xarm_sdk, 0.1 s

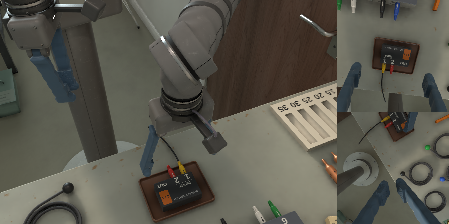R 504 -113 268, 6 5 -100, 89 -46 2, 14. L 641 39 132, -4 1 -100, -14 -99 -1, 124. Camera 967 -157 666, -60 32 -73, 48 88 -1
right.set_servo_cartesian([504.0, -113.1, 268.4, 178.6, -4.2, 62.7])
right.set_gripper_position(99)
left.set_servo_cartesian([641.4, 38.7, 131.8, -179.7, 2.4, -7.9])
left.set_gripper_position(848)

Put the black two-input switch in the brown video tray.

right.set_servo_cartesian([504.2, -113.1, 268.4, 178.5, -4.1, 62.7])
left.set_servo_cartesian([625.4, 43.5, 150.4, -179.7, 2.9, -7.9])
